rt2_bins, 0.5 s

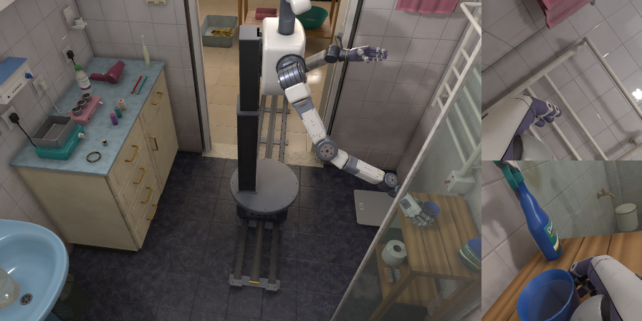R 693 -560 757, 86 2 -51, 2 -100 0, 69, tips 15 5 125, 21 88 126, 4 90 126, -13 88 123, -27 92 108. L 509 77 1151, 54 -83 12, -83 -56 -8, 96, tips 15 12 123, 21 -106 124, 4 -106 125, -13 -107 122, -28 -104 102. Base. Camera -102 -1461 2054, -3 68 -73, 100 3 -1

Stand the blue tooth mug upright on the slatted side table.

0 128 128 128 128 128 128 9 128 126 128 128 133 128 128 130 128 127 134 127 128 128 128 128 128 128 128 128 128 0 128 128 128 128 128 128 128 128 128 128 128 128 128 128 128 128 128 128
